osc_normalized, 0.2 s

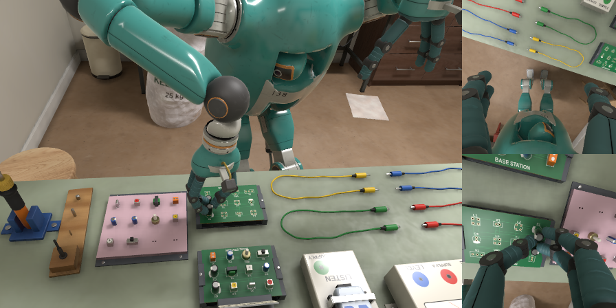R 446 -370 51, 4 -12 -99, -2 -99 12, 2, tips 0 -12 145, 12 12 147, -12 4 144. L 439 -2 297, 0 0 -100, 0 -100 0, 126, tips 0 75 145, 12 -74 147, -12 -74 147. Camera 815 -505 547, -67 32 -68, 37 93 7

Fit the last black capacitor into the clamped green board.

[0.000, 0.000, -0.009, -0.001, 0.001, 0.014, 1.00, 0.000, 0.000, 0.000, 0.000, 0.000, 0.000, 0.000, 0.000, 0.000, 0.000, 0.000, 0.000, 0.000, 0.000, 0.000, -1.00, 0.000, 0.000, 0.000, 0.000, 0.000, 0.000, 0.000, 0.000, 0.000]
